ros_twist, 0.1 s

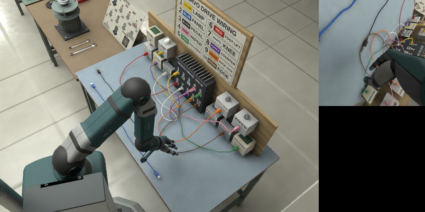R 180 -435 907, -38 -72 -58, 91 -17 -38, 14, tips 16 27 124, 15 68 125, 7 43 74. Base. Camera -437 -212 2158, 58 -13 -80, -22 -98 0

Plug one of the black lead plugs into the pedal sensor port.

twist: {linear: {x: 0.017, y: 0.169, z: -0.082}, angular: {x: -0.03, y: -0.86, z: -0.54}}
gripper: {position: 0.014}
thumb: {thumb_x: 0.000, thumb_y: 0.000, thumb_z: 0.000}
index: {index_x: 0.000, index_y: 0.000, index_z: 0.000}
middle: {middle_x: 0.000, middle_y: 0.000, middle_z: 0.000}
cmd_vel: {linear: {x: 0.000, y: 0.000}, angular: {z: 0.00}}
